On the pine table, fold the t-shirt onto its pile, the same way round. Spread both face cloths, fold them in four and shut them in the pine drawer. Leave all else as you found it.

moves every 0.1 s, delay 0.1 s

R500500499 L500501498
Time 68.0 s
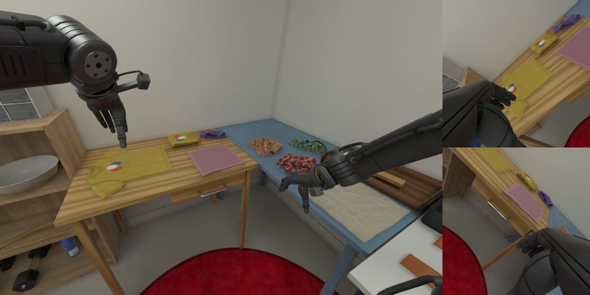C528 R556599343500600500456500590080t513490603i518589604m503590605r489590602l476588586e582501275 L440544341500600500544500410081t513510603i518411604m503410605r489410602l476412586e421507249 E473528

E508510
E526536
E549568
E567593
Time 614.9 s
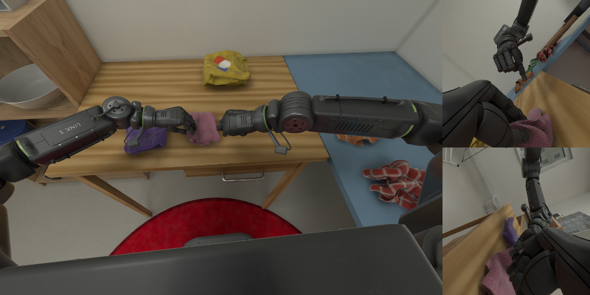C557 R502597326467587538406471485000t518537568i515540604m505537563r491533555l481532551e609556294 L476604335553583514416554498006t510475604i518457606m503457608r489460603l476460592e387570274 E494557

R484509494 L496500499
R485509495500500501500 L497501499
R486509496 L497501499
R486510496500500501500 L496501498
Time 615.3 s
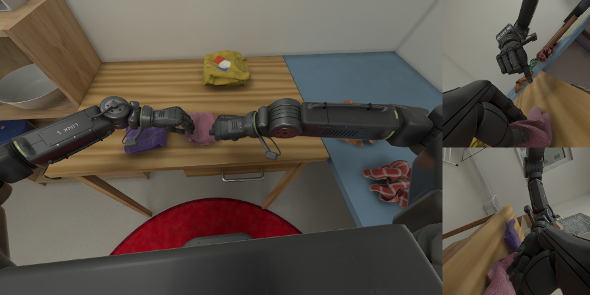C557 R497600325467586538406470485000t518537568i515540604m505537563r491533555l481532551e605560297 L475604335553583514416554498006t510475604i518457606m503457608r489460603l476460592e386570273 E494557

R487511498 L496501498
R487512499 L496500498
R488514503 L495500499
R489515505 L495501499
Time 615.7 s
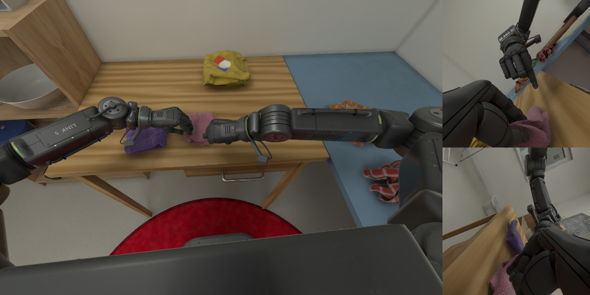C557 R492603324466586538406470484000t518537568i515540604m505537563r491533555l481532551e602564299 L473604334554583514416554498006t510475604i518457606m503457608r489460603l476460592e386570273 E494557

R491515506 L495501499
R493514506 L496501499
R494512506 L497501499
R496509505 L498501499
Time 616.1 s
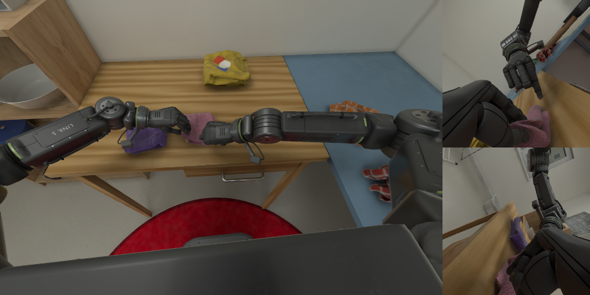C557 R490607326466586538406470484000t518537568i515540604m505537563r491533555l481532551e598567301 L472604334554583514416554498006t510475604i518457606m503457608r489460603l476460592e385570272 E494557

R497506503
hold
L500500499
hold
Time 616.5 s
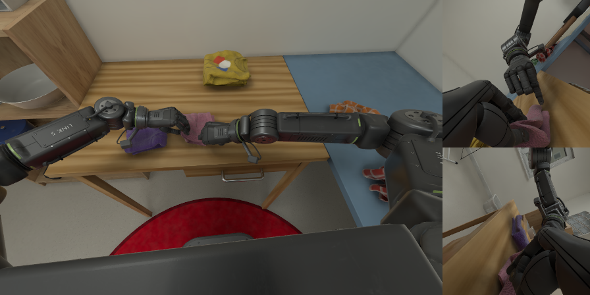C557 R488610328466586538406470484000t518537568i515540604m505537563r491533555l481532551e597568302 L471604334554583514416554498006t510475604i518457606m503457608r489460603l476460592e385570271 E494557

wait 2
R500501499
R499502500
R497503500e497496504
R496504501e496496505
R496504501500499500500e495497505
R496504501e495499504
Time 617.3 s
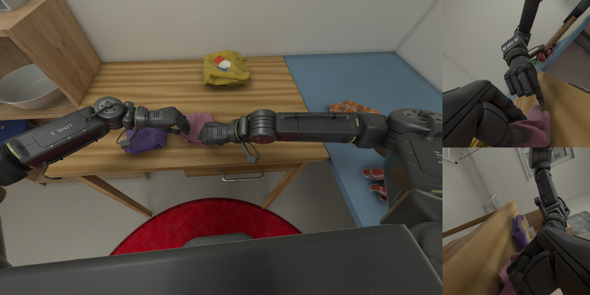C557 R487610328466586538406470484000t518537568i515540604m505537563r491533555l481532551e596568303 L471604334553583514416554498006t510475604i518457606m503457608r489460603l476460592e385570271 E494557

R496504501e496500503
Re496499503
hold
hold
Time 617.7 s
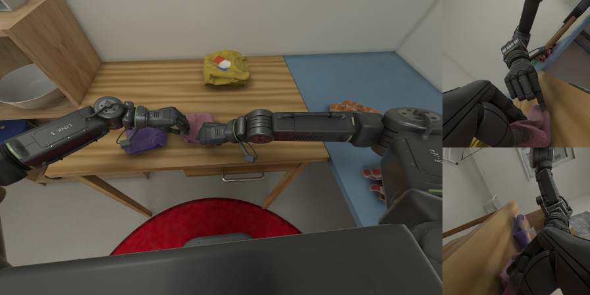C557 R486611329466586537406470484000t518537568i515540604m505537563r491533555l481532551e595568304 L471604334553583514416554498006t510475604i518457606m503457608r489460603l476460592e385570271 E494557

hold
R500501499
R500502500
hold
R500503500
hold
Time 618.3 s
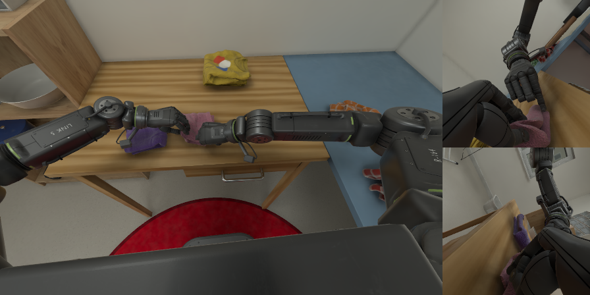C557 R486612329466586537406470484000t518537568i515540604m505537563r491533555l481532551e594568304 L471604334554583514416554498006t510475604i518457606m503457608r489460603l476460592e385570271 E494557

R500503500
hold
R500502500
R500502500
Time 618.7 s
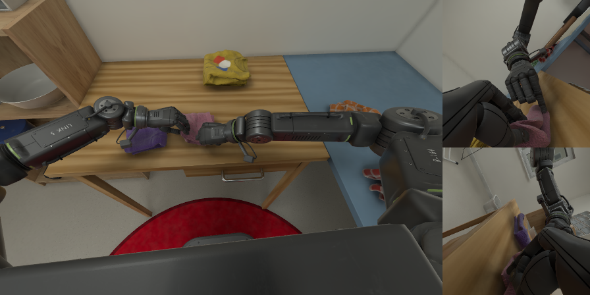C557 R486612329466586537406470484000t518537568i515540604m505537563r491533555l481532551e594568304 L471604334554583514416554498006t510475604i518457606m503457608r489460603l476460592e385570271 E494557

hold
R501502500
hold
hold
R500501499
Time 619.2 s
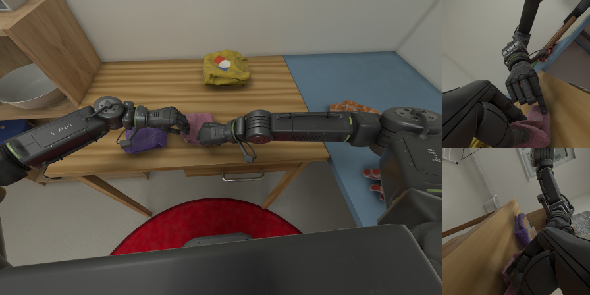C557 R486613330466586537406470484000t518537568i515540604m505537563r491533555l481532551e594568304 L471604334554583514416554498006t510475604i518457606m503457608r489460603l476460592e385570271 E494557

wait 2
L499501499
R500501499
R500502500 L497501499
L496501499
L494501498
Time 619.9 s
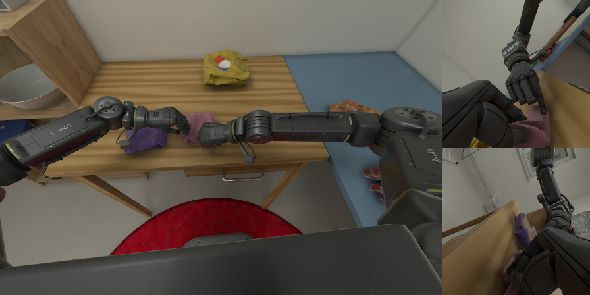C557 R486613330466586537406470484000t518537568i515540604m505537563r491533555l481532551e594568304 L471604334554583514416554498006t510475604i518457606m503457608r489460603l476460592e385570271 E494557

L494502498
R500502499 L493502498500499501500
L493502499
L492501499
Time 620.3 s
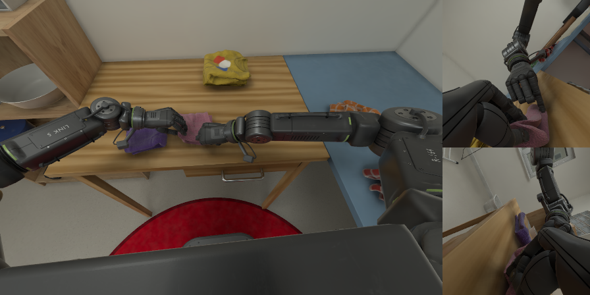C557 R486613330466586537406470484000t518537568i515540604m505537563r491533555l481532551e594568304 L469604334553583514416554497006t510475604i518457606m503457608r489460603l476460592e384569270 E494557

R501502500 L493501499500500501500
L493502499
L493502499
L492502499
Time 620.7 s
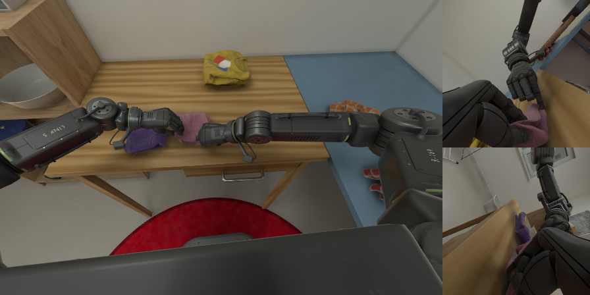C557 R486614330466586537406470484000t518537568i515540604m505537563r491533555l481532551e594568304 L467605334552584514415553497006t510475604i518457606m503457608r489460603l476460592e383569269 E494557

R500501500 L492502499499500501500
R500502500 L493502499
L495502499
L496501499
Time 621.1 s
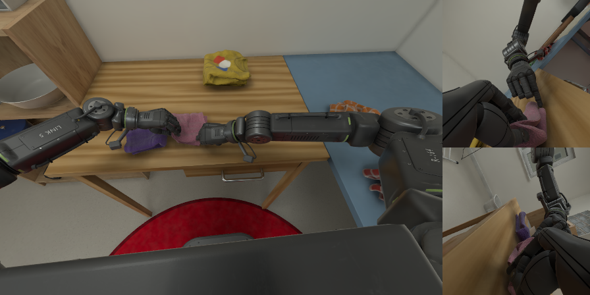C557 R486614330466586537406470484000t518537568i515540604m505537563r491533555l481532551e594568304 L464605334552584514415553497006t510475604i518457606m503457608r489460603l476460592e383569268 E494557

L497501499
R500502499
hold
R500502500
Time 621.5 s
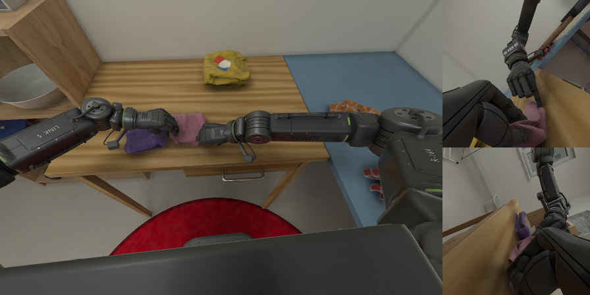C557 R486614330466586537406470484000t518537568i515540604m505537563r491533555l481532551e594568304 L462605334552585513415552497006t510475604i518457606m503457608r489460603l476460592e382568268 E494557

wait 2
R500501499
hold
R501499498
R501496496
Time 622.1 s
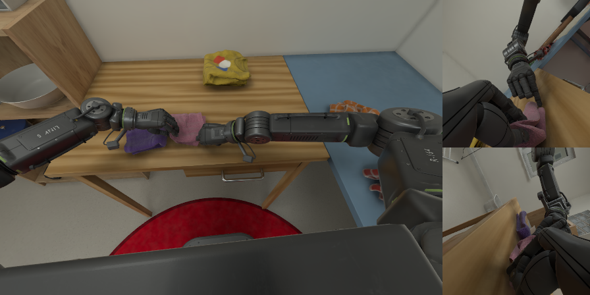C557 R486615331466586537406470484000t518537568i515540604m505537563r491533555l481532551e594569304 L462606334552585513415552497006t510475604i518457606m503457608r489460603l476460592e382568268 E494557

R501492495
R500491494
R500490493
R498493494
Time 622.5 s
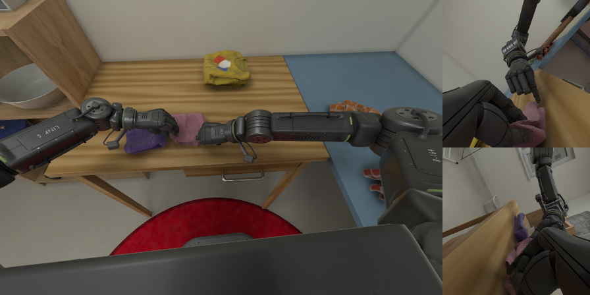C557 R486612329466586537406470484000t518537568i515540604m505537563r491533555l481532551e594568304 L462606334552585513415552497006t510475604i518457606m503457608r489460603l476460592e382568268 E494557

R495495496
R490498497
R486500498
R484501498
